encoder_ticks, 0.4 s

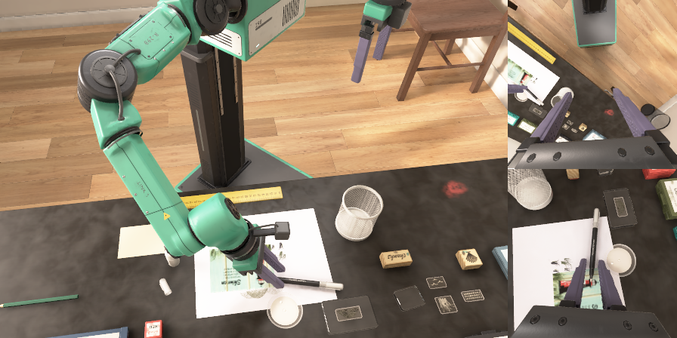R joints 24 92 -56 80 -53 42 -63, 446 -430 27, 41 25 -88, 52 -86 0, 22. L joints 113 10 -81 96 114 -100 90, 387 -65 291, 0 0 -100, 0 100 0, 80. Torso joints 685. Camera 597 -697 763, -38 48 -79, 79 61 -1
2324,3090,1413,2962,1448,2524,1329,22,3332,2164,1132,3137,3346,906,3068,80,685

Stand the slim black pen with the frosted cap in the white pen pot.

2321,3064,1413,2945,1433,2516,1330,22,3332,2164,1132,3137,3346,906,3068,80,685
